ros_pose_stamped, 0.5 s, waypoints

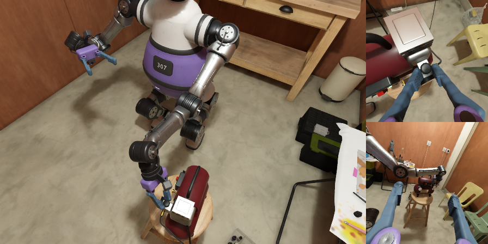R 412 -131 871, 24 97 -8, 97 -24 4, 100. L 685 348 668, 23 48 -85, 97 -10 21, 22. Camera 877 495 1415, -56 -28 -78, -50 86 5
right_pose: {position: {x: 0.4118, y: -0.1311, z: 0.8709}, orientation: {x: -0.570, y: -0.465, z: -0.543, w: 0.405}}
right_gripper: {position: 0.1000}
left_pose: {position: {x: 0.6845, y: 0.3477, z: 0.6684}, orientation: {x: -0.694, y: -0.665, z: -0.258, w: 0.098}}
left_gripper: {position: 0.0218}

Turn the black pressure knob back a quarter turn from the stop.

right_pose: {position: {x: 0.4119, y: -0.1312, z: 0.8706}, orientation: {x: -0.570, y: -0.465, z: -0.543, w: 0.405}}
left_pose: {position: {x: 0.6809, y: 0.3493, z: 0.6684}, orientation: {x: -0.812, y: -0.515, z: -0.271, w: 0.045}}
left_gripper: {position: 0.0141}
